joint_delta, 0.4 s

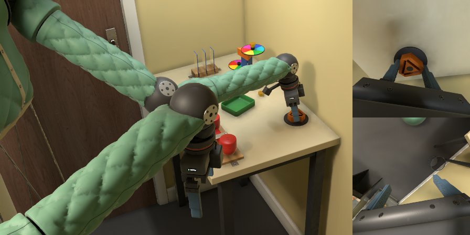R joints 72 48 -72 110 -100 98 -121, 744 -218 386, 0 0 -100, 0 100 0, 110. L joints 53 -6 69 59 -42 -74 -44, 906 583 26, 20 2 -98, -12 99 0, 56. Torso joints 911. Base. Camera 937 -899 1072, -26 78 -57, 96 24 -11

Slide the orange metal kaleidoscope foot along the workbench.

R500500500501500500500500 L482463499573508478477490 B500500500
